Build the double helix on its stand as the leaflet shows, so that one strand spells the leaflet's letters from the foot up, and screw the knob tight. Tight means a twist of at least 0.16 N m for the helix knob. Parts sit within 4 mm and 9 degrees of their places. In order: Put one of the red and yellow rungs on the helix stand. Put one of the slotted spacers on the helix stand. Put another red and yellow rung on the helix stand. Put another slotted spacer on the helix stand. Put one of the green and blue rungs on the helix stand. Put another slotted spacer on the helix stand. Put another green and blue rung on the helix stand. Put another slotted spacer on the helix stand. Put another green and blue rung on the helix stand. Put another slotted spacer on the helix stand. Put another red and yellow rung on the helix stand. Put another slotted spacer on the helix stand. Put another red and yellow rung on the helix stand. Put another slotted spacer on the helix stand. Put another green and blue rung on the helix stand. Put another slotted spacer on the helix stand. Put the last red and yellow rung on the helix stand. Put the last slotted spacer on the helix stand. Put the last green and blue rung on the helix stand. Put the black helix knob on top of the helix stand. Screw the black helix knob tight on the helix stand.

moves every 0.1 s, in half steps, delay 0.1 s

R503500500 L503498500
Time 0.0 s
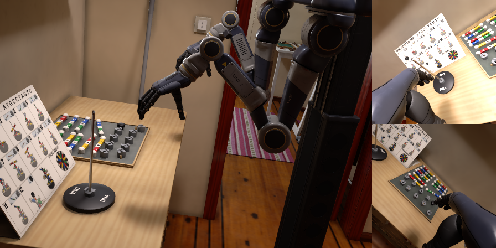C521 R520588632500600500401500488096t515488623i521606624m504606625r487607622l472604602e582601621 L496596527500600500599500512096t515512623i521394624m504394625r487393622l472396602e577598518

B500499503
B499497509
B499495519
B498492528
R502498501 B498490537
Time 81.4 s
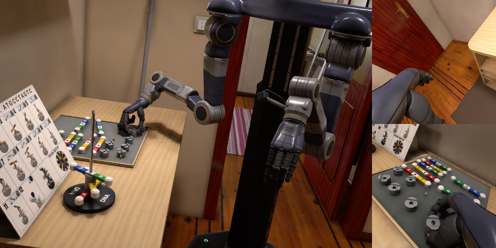C521 R466656634510593464404500473024t515526624i524564625m507567625r490540563l479539557e538618609 L574614489500600500541500591096t515512623i521394624m504394625r487393622l472396602e624615554

R497436482t500509498i499495499l501500498
R494420461500496500500r500500497l500500498
R490424434500486500500m500495499l500500498
R485434412500478500500t501511498m499494499r500501497l500500498
R483438402498472499500t501512497i499494498m499493498l500501498
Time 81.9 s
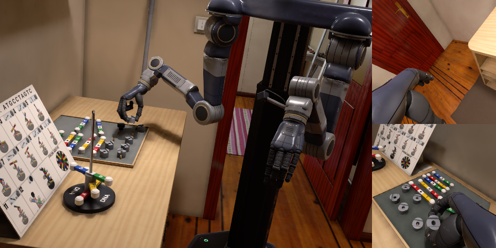C521 R464637622513593465406500466024t515526624i523563625m507566625r490540559l479540554e537618609 L574614489500600500541500591096t515512623i521394624m504394625r487393622l472396602e624615554

R483438402497468500500t501513497r500501498l500501498
R481440404497468500500t501514497i499493498m500492497r500501498
R481440404500468500500l500501499e439488464
R483438402500468500500r500501499l500501499
R482438399498468499500
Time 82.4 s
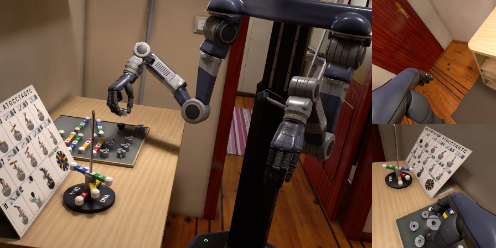C521 R459620594523593471420500439023t514527624i523563625m506566625r490542556l478541551e525616603 L574614489500600500541500591096t515512623i521394624m504394625r487393622l472396602e624615554

R481440404500468500500e440480484
R483440405499468502500e441482508
R484440406497468500500e437476510
R484440403497468500500e432466498
R483440402499470502500e430458481
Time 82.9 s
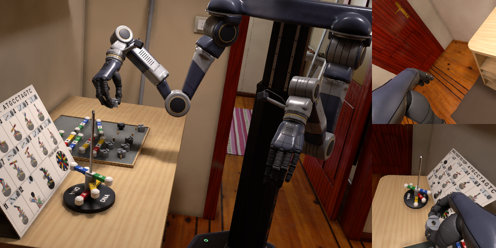C521 R454604567531593479443501418023t514527624i523563625m506566625r490542556l478542551e507610599 L574614489500600500541500591096t515512623i521394624m504394625r487393622l472396602e624615554

R484440401499468502500e431450474
R484438398497468500500e426442485
R484440398497468500500e424434494
R484450398497472500500e437430479
R482462397497478500500
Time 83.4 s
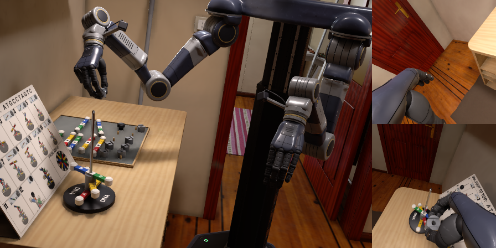C521 R448588539536593490472501404023t514527624i523563625m506566625r490542556l478542551e487594595 L574614489500600500541500591096t515512623i521394624m504394625r487393622l472396602e624616554

R483480395497486500500
R486494402497494500500
R490504424
R493506450
R498504475
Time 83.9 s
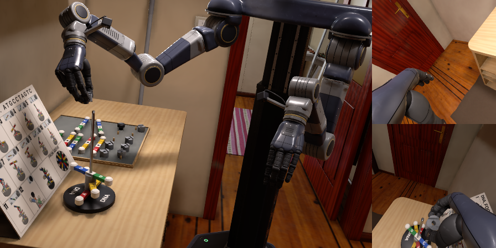C521 R444585514538592494481501402023t514527624i523563625m506566625r490542556l478542551e479579583 L574614489500600500541500591096t515512623i521394624m504394625r487393622l472396602e624615554

R501500493t501511497i500495499m500493498r499501500
R502500501499500502500t501509498i500497499m500494498
hold
R504498501
R517500498499500504500i499496499
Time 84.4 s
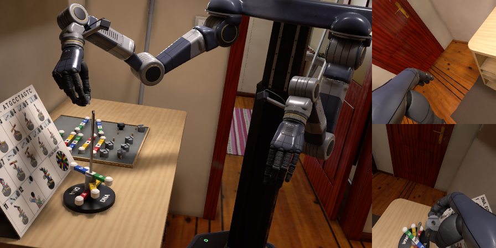C521 R443586512537593493481500402023t515526624i524563625m506566625r490543556l478542551e479577582 L574614489500600500541500591096t515512623i521394624m504394625r487393622l472396602e624615554

R531500497499500507500
R534500497499500507500
R531502497499500507500
R521506497
R511510499
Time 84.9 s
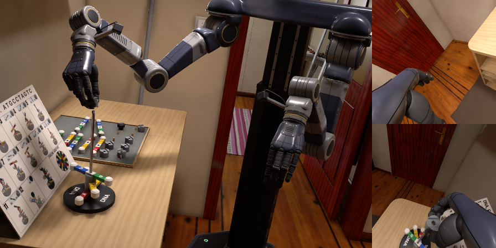C521 R450587511531595492481498402023t515526624i524563625m506566625r490543556l478542551e483583582 L574614489500600500541500591096t515512623i521394624m504394625r487393622l472396602e624615554

R507514501
R504514501
R502514501
R502512501
R502506501
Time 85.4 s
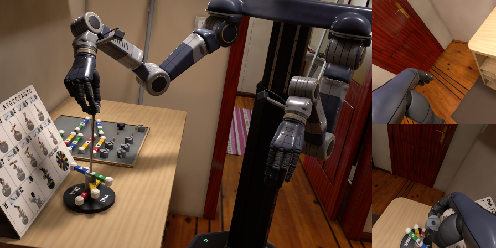C521 R450591511531595492481498402023t515526624i524563625m506566625r490543556l478542551e485586583 L574614489500600500541500591096t515512623i521394624m504394625r487393622l472396602e624615554

hold
R503498503
hold
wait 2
R503520500500502500500
R503544500500504500500
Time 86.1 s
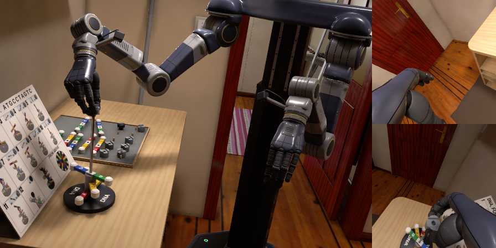C521 R450592511531595492481498402023t515526624i524563625m506566625r490543556l478542551e485586583 L574614489500600500541500591096t515512623i521394624m504394625r487393622l472396602e624615554

R503566503500506500500
R503578503499508502500
R503584503499508502500
R503582503500508500500
R502582501500508500500
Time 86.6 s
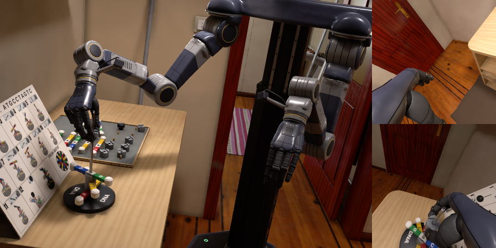C521 R450613511531595490474498403023t515526624i524563625m506566625r490543556l478542551e492595587 L574614489500600500541500591096t515512623i521394624m504394625r487393622l472396602e624615554

R503580500500508500500
R503568503499508502500
R503554503500506503500
R502542501
R503532500500502500500
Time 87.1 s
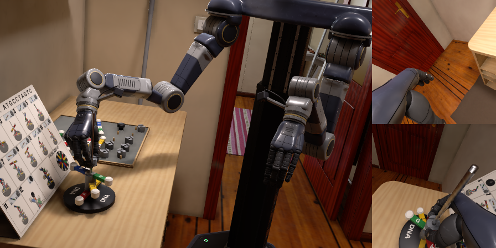C521 R450632511530595488468498405023t515526624i523563625m506566625r490543556l478542551e498602590 L574614489500600500541500591096t515512623i521394624m504394625r487393622l472396602e624615554

R503524500
R503516503t499510498i500497500
R503506503
R502500501t500507498i500498499m500495498
Rt500502499i500499499m500498499
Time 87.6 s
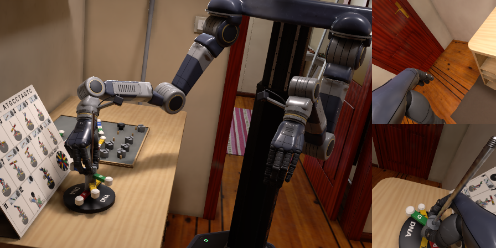C521 R450637511530595488468498405023t514526624i524563625m506566625r490543556l478542551e500603591 L574614489500600500541500591096t515512623i521394624m504394625r487393622l472396602e624615554

Rt500499500i500501500m500501500
Rt500498500i500502500m500502500
Rt500497500i499504500m500504500
Rt500496500i499505500m500504500
Rt500493500i500510500m500507500r500499502l501498504
Rt501495500r500498506l500499503
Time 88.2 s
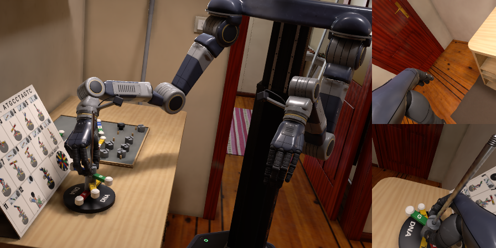C521 R450637511530595488468499405032t514522624i523567625m507570625r490543556l478542551e500603590 L574614489500600500541500591096t515512623i521394624m504394625r487393622l472396602e624615554

Rr500499504l501498506
hold
Ri500501500r500500502l500500503
Rl500500502
Rr500500502
Rr500500502
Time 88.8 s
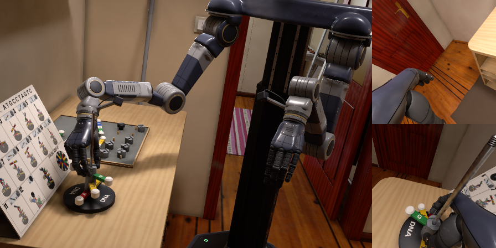C521 R450637511530595488468498405042t515518624i524575625m507575625r490541563l478539558e500603590 L574614489500600500541500591096t515512623i521394624m504394625r487393622l472396602e624615554

Rr500500502l501500501
R500496503r500500502
R491484505l501500501
R478470508
R466450513r500499501
R460430516e459468497
R468406513e457462495
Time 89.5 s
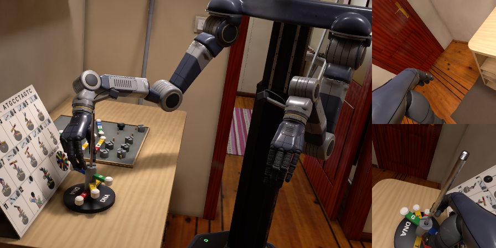C521 R445631512530595488468498405042t515518624i524575625m507575625r490541565l479539559e496600590 L574614489500600500541500591096t515512623i521394624m504394625r487393622l472396602e624615554

R480390509t500501500
R486382507t500505500i500498500m500498500l500500499
R488380505502504501500t500502500l500499500
R489380507500512503500t500504500
R493386515502522504500t500501500i500499500m500499500l500500501
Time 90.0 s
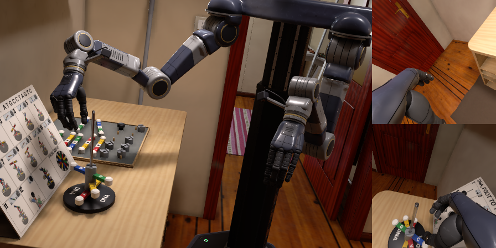C521 R438602515529595488466499406038t515521624i524574625m507574625r490540566l479539559e485589587 L574614489500600500541500591096t515512623i521394624m504394625r487393622l472396602e624615554

R507416548505530507500t500503500m500498500l500501500
R519452581505536507500t499500500i500498500
R506502596505538507500t500503500i500499500
R483540598506538508500t500501500i500498500m500499500l501500500
R467560595508538506500t500503500m500498500
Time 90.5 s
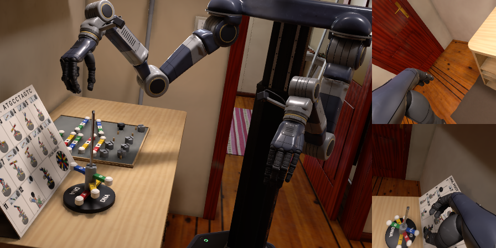C521 R438584530519597484440498420034t515523624i524572625m506572625r490540566l478540559e485591592 L574614489500600500541500591096t515512623i521394624m504394625r487393622l472396602e624615554

R460566589509536505500t500501500i500498500
R458568588509536505500t500503500i500499500
R458566588509538505500t499500500i500498500m500499500
R459564586509538505500t500503500i500499500m500498500
R458564585510538506500t499500500i500498500
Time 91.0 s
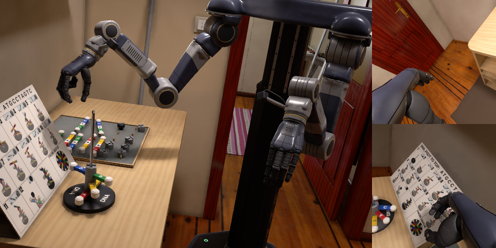C521 R427602555508599486415499447029t515526624i524570625m506570625r490540566l479539559e495603603 L574614489500600500541500591096t515512623i521394624m504394625r487393622l472396602e624615554

R457564586512538505500t500504499i500499500
R457564586510538503500t500501500i500498500m500499500e522516524
R458564585509538502500t501503500i499500500m500499500
R458564585509538502500t500500501i500498500m500498500
R457564586510536503500t500502500i500499500
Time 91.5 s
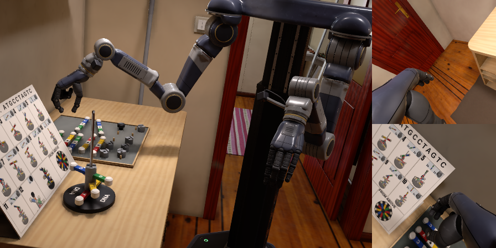C521 R414621580502600493402500481024t515528624i524567625m506567625r490540566l479539559e502609609 L574614489500600500541500591096t515512623i521394624m504394625r487393622l472396602e624615554

R458564585510532501500t500499500i500498500
R459560578507522501500
R464554571503512503500
R472542555502506501500
R483528536
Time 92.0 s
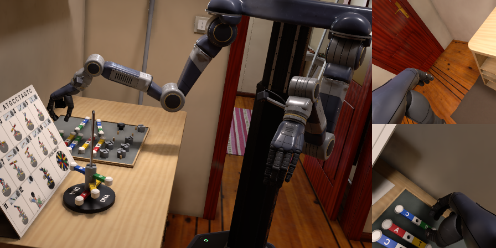C521 R402638602500600500400500506023t515528624i523566625m506566625r490540566l479539559e502609612 L574614489500600500541500591096t515512623i521394624m504394625r487393622l472396602e624615554

R493512518
hold
hold
hold
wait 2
R501514498
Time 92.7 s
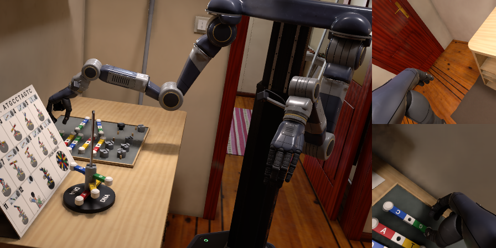C521 R399643607500600500400500507023t515528624i523566625m506566625r490540566l479539559e501608613 L574614489500600500541500591096t515512623i521394624m504394625r487393622l472396602e624615554

R501532496
R501540496
R501542496
R501538498
R503530500
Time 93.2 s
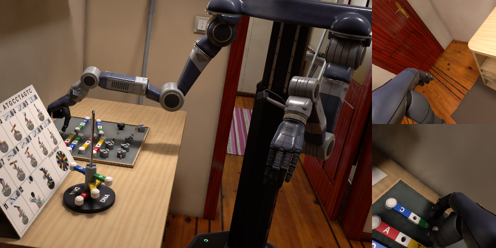C521 R399650606500600500400500507023t515528624i523566625m506566625r490540566l479539559e502609613 L574614489500600500541500591096t515512623i521394624m504394625r487393622l472396602e624615554

R503522500
R502518501
R503508503
hold
hold
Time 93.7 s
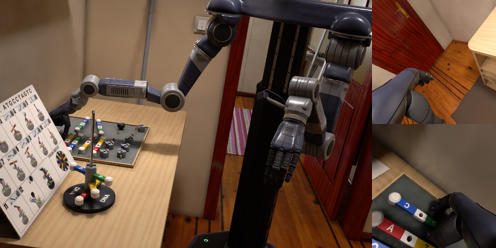C521 R399658606500600500400500507023t515528624i523566625m506566625r490540566l479539559e503609613 L574614489500600500541500591096t515512623i521394624m504394625r487393622l472396602e624615554

hold
Rt500504500i500497500m500496500
hold
Rt500504500i500496500m500496500
Rt500504500i500496500m500495500
Rt500504500
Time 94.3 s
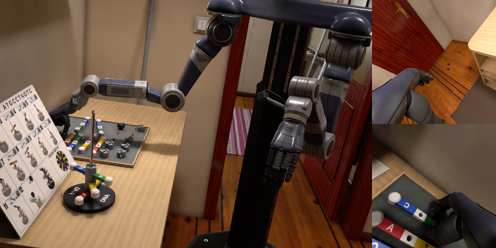C521 R399658606500600500400500507015t515532624i523562625m506562625r490540566l479539559e503609613 L574614489500600500541500591096t515512623i521394624m504394625r487393622l472396602e624615554

Rt500499500i500496500m500498500
Rt500504499i500499500m500498499
Rt501514495i499495498m499494497r500500498l500500498
Rt502524491i499491496m499490495r500500497
Rt503526490i498489496m499488495l501500497
Rt503524491r500500497
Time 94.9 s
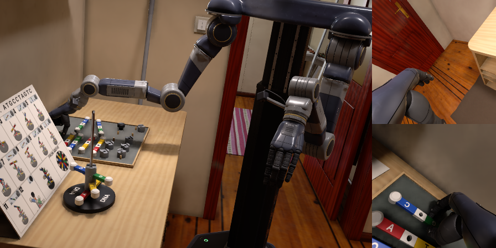C521 R399658606500600500400500507011t515534624i524560625m506560625r490540564l479539558e503609613 L574614489500600500541500591096t515512623i521394624m504394625r487393622l472396602e624615554

R502486501i498489496m500488495r500500497l501501498
R502464501t502523491l500500498
R510438501499498502500m499488494r500500497l500500498
R525414498500494500500
R545402499500486500500r500501497l500501498
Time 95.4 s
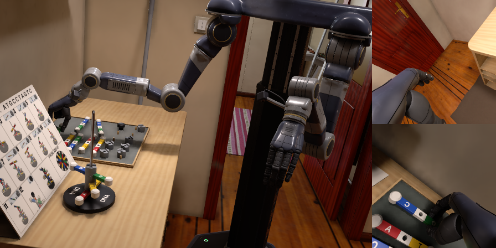C521 R400648606500600500400500506010t516534624i523560625m506559625r490540560l479540554e503609613 L574614489500600500541500591096t515512623i521394624m504394625r487393622l472396602e624615554

R565400497500476500500e521510515
R577404492498466499500
R578404484498458499500r500501498l500501498
R573406472500456497500
R567410454500454497500
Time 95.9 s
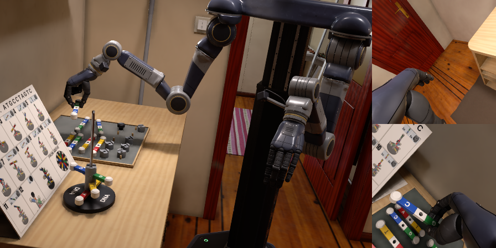C521 R418621603499600500403499477010t516534624i523560625m506559625r490541557l478541552e508612615 L574614489500600500541500591096t515512623i521394624m504394625r487393622l472396602e624615554

R561414436500454497500r500502499
R554420423500456497500
R547426412498456499500
R546428408498454499500
R544430407500454500500
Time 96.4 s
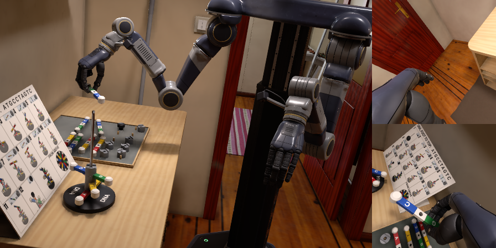C521 R433599583500600500421500439010t516534624i523560625m506559625r490543556l478542551e500608613 L574614489500600500541500591096t515512623i521394624m504394625r487393622l472396602e624615554

R541432407500456500500
R538438401500456497500
R533448395498456499500e455454460
R525462388498458499500
R517480384498460499500
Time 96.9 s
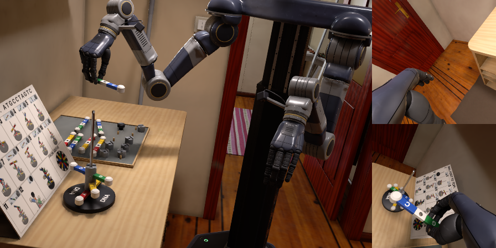C521 R443583554500600501454500411010t516534624i523560625m506559625r490543556l478542551e487597604 L574614489500600500541500591096t515512623i521394624m504394625r487393622l472396602e624615554

R508496381499466502500t501523491i498488496m500489495
R498510381499480502500
R493520387497490500500
R492522394
R492518413
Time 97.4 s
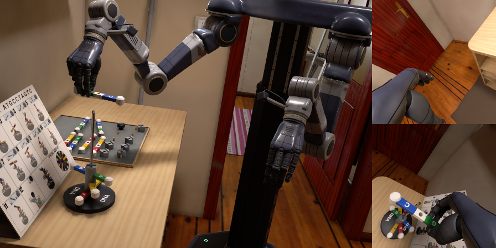C521 R443584525501600501475501403010t515534624i523560625m506559625r490543556l478542551e482587590 L574614489500600500541500591096t515512623i521394624m504394625r487393622l472396602e624615554

R493514437
R497508463
R500502487
R500500500
hold
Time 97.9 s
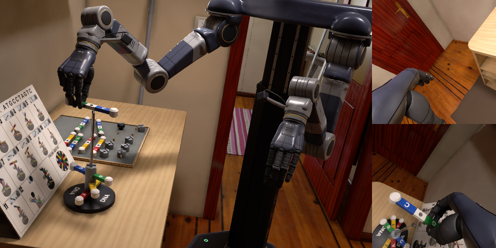C521 R441588509500600500475500403010t515534624i523560625m506559625r490543556l478542551e483583582 L574614489500600500541500591096t515512623i521394624m504394625r487393622l472396602e624615554

hold
hold
R504498508498500499500
R506500518495500496500
R506502521494500495500
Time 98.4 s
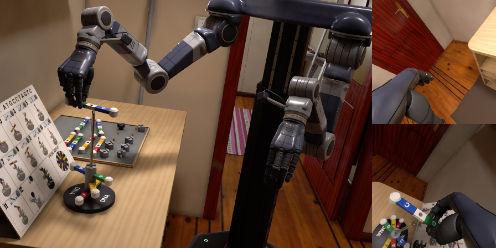C521 R441588510501600499475500403010t515534624i523560625m506559625r490543556l478542551e483584583 L574614489500600500541500591096t515512623i521394624m504394625r487393622l472396602e624615554

R506504518494500495500
R505508512
R503508505
R503508503t500523491i499488495
R503508503
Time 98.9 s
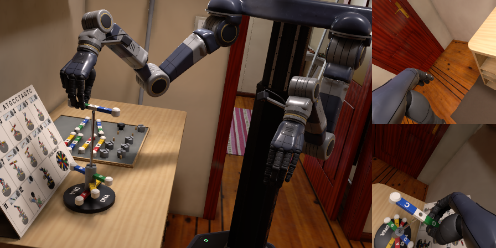C521 R442590513504600495475497403010t515534624i523560625m506559625r490543556l478542551e484587586 L574614489500600500541500591096t515512623i521394624m504394625r487393622l472396602e624615554

R503508500
R503510500
R503508503
R503504505
R503502503
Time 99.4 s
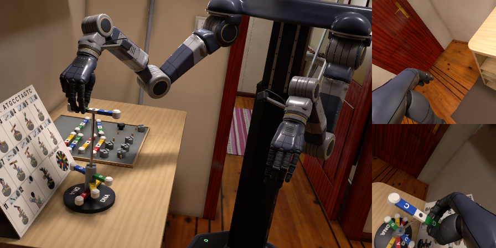C521 R442593513504600496475497403010t514534624i524559625m506560625r490543556l478542551e485589586 L574614489500600500541500591096t515512623i521394624m504394625r487393622l472396602e624615554

R500500500
hold
R503498505
R503500505
R503502500t502523491
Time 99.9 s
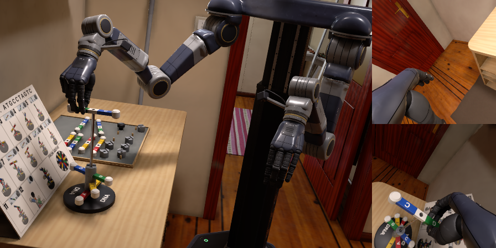C521 R442593514504600495474497403010t514534624i524560625m506560625r490543556l478542551e486589587 L574614489500600500541500591096t515512623i521394624m504394625r487393622l472396602e624615554

R503500500
hold
hold
hold
R504496501
R506494502
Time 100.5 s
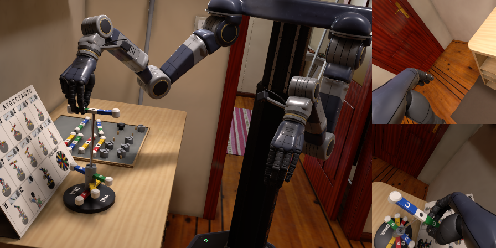C521 R442594513504600495474497403010t514534624i524559625m506560625r490543556l478542551e486589587 L574614489500600500541500591096t515512623i521394624m504394625r487393622l472396602e624615554

hold
R505498504
R504500501
R503500497
R502498501
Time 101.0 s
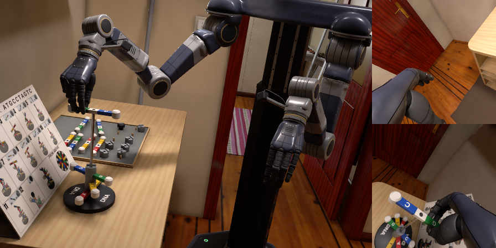C521 R442593513504600495474497403010t514534624i524560625m506560625r490543556l478542551e486589587 L574614489500600500541500591096t515512623i521394624m504394625r487393622l472396602e624615554

R502498507t503523491m499488494
R500498503500500500500
R500496497
R502496501
R502498507
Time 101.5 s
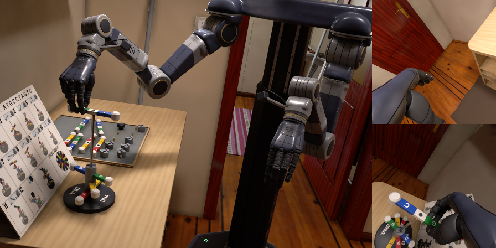C521 R442594513504600496475497403010t515534624i524560625m506559625r490543556l478542551e485589586 L574614489500600500541500591096t515512623i521394624m504394625r487393622l472396602e624615554

R500500503
R500498497
R501500498
R504502501
hold
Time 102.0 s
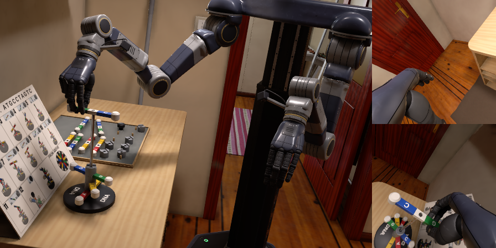C521 R441593513504600496475497403010t515534624i524560625m505559625r490543556l478542551e485589586 L574614489500600500541500591096t515512623i521394624m504394625r487393622l472396602e624615554

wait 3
R503496503
R504496501
hold
hold
R503498503
hold
R503500503
R503516500500494500500
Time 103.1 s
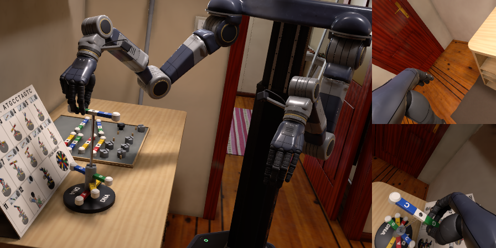C521 R442594513504600496475497403010t515534624i524560625m505559625r490543556l478542551e486589586 L574614489500600500541500591096t515512623i521394624m504394625r487393622l472396602e624615554

R501538498500488500500
R501558496500482500500
R501570496500478500500
R501576496500478500500
R502576494500478500500
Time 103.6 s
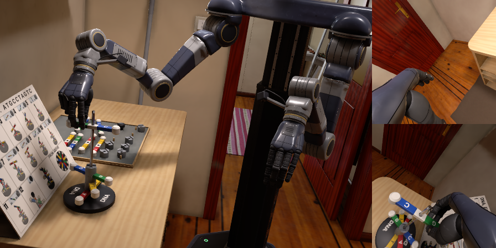C521 R442604512505600497485497401010t515534624i524560625m505559625r490543556l478542551e488592588 L574614489500600500541500591096t515512623i521394624m504394625r487393622l472396602e624615554

R502574494499478502500
R502568494499480502500
R503556497500482500500
R503544497500486500500
R501534498499492502500
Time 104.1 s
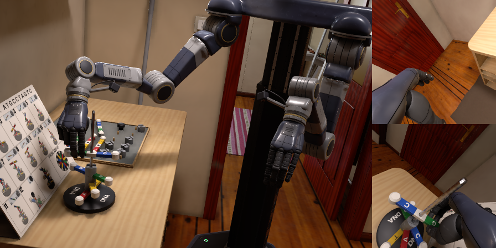C521 R442627511506600498508498400010t515534624i524560625m505559625r490543556l478542551e489593588 L574614489500600500541500591096t515512623i521394624m504394625r487393622l472396602e624615554

R504526501499496502500
R504518501
R503514500
hold
Rt501518494i498490497m500491496
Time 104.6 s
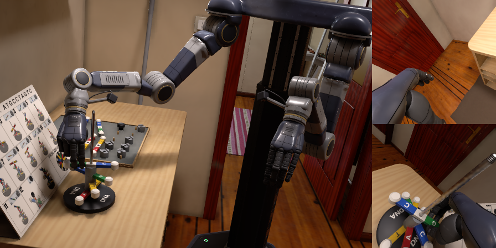C521 R441634510505600498512497401010t515534624i524560625m505559625r490543556l478542551e490594587 L574614489500600500541500591096t515512623i521394624m504394625r487393622l472396602e624615554

R503498503t500506498i499497499m500497499
Rt500499500i500501500m500501500
Rt500498500i500502500m500502500
R502498501t500497500i500503500m500503500
Rt500496500i500504500m500504500
